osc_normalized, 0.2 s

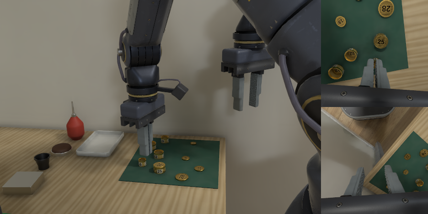R 390 25 145, 0 0 -100, 0 100 0, 37. L 498 223 44, 0 0 -100, -50 87 0, 3. Camera -64 503 347, 83 -47 -31, -51 -86 -3

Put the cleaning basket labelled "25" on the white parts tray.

[0.000, 0.000, 0.000, 0.000, 0.000, 0.000, 0.32, -0.134, -0.043, -0.011, 0.000, 0.000, 0.000, 0.32]
